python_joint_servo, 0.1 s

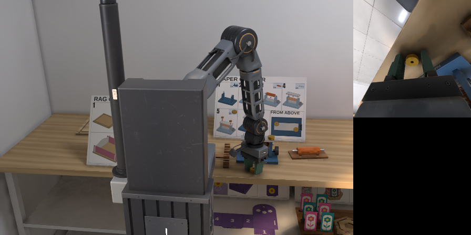R joints 50 42 129 -1 8 -7, 264 -247 17, -1 0 -100, 66 75 0, 40. Torso joints 563. Base. Camera -1130 -235 799, 91 19 -37, 19 -98 -4
arm.servo_j([0.878, 0.741, 2.259, -0.023, 0.146, -0.131])
arm.gripper.move(0.040)
torso.move(0.563)
base.move(0.000, 0.000, 0.000)

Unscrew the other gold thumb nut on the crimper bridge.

arm.servo_j([0.878, 0.706, 2.272, -0.020, 0.167, -0.126])
